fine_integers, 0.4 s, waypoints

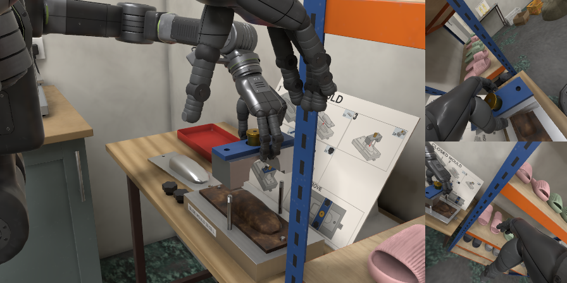R 254 -392 406, 0 0 -100, 100 0 0, 96, tips 15 -12 123, 21 106 124, 4 106 125, -13 107 122, -28 104 102. L 449 -57 202, 0 0 -100, -10 99 0, 63, tips 15 -8 125, 24 -86 126, 6 -86 125, -10 -43 55, -22 -41 51. Base. Camera 62 -744 524, 37 85 -37, 92 -40 -1
25354,-39159,40625,-22224,-22202,-11,9600,1493,-1205,12306,2111,10565,12424,395,10633,12532,-1255,10668,12163,-2815,10436,10223,44941,-5744,20176,1591,-31373,-3,6316,1515,-816,12463,2414,-8623,12568,643,-8642,12525,-983,-4321,5550,-2165,-4147,5110,0,0,0

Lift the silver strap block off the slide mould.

25260,-39041,40653,-22232,-22202,-4,9600,1492,-1200,12307,2112,10562,12425,393,10631,12533,-1256,10666,12164,-2815,10434,10224,42745,10478,17951,1600,-31357,-6,4866,1981,-6025,10857,2182,-5919,12162,551,-6023,11859,-995,-4350,5522,-2091,-4063,5177,-14,0,2
